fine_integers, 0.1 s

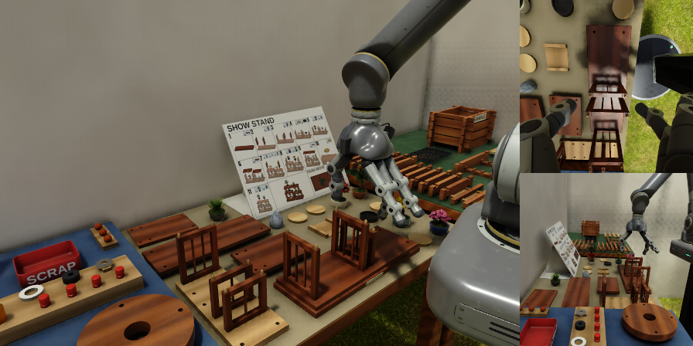R 376 -99 170, 1 0 -100, -97 25 -1, 103, tips 0 -65 176, 30 122 159, 0 62 178, -30 124 157. Base. Camera 61 625 524, 60 -72 -35, -78 -63 -3
37631,-9880,16961,-19210,24807,-83,10290,0,-6454,17602,3034,12209,15933,0,6166,17803,-3034,12433,15718,0,0,0

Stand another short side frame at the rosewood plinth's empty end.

38355,-9648,17702,-18602,25147,-471,10283,0,-6441,17611,3034,12572,15581,0,6247,17793,-3034,12400,15758,-1,0,0
